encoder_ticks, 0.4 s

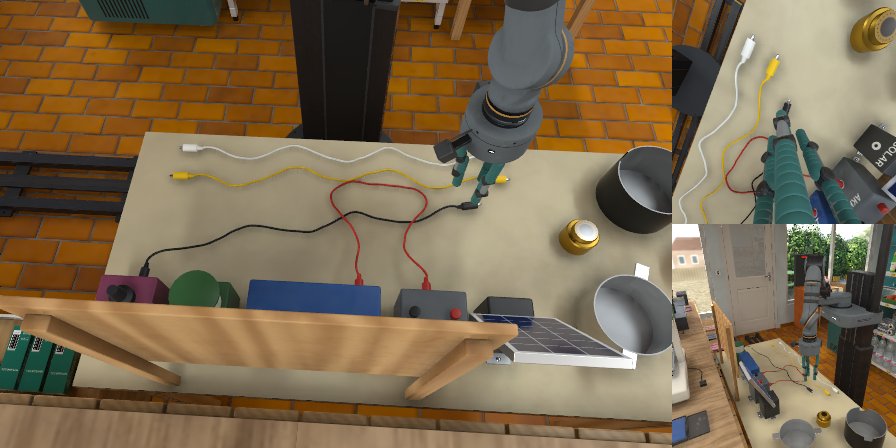R joints -8 -47 50 112 1 20 -127, 412 321 82, -1 4 -100, 17 98 4, 36. Torso joints 869. Base. Camera 866 170 776, -43 -9 -90, -20 98 0
1953,1518,2612,3318,2063,2279,607,36,869,0,0,2048

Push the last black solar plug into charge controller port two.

1963,1506,2698,3286,2110,2218,590,36,869,0,0,2048
